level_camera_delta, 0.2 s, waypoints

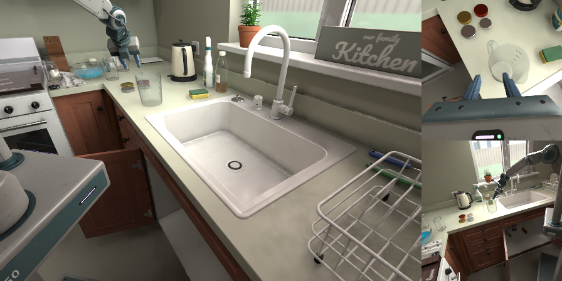R -339 206 955, -4 82 57, 99 -6 15, 45. Camera 1318, 0 52 85, 100 0 0

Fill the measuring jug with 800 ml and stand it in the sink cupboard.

R495498501500500500500
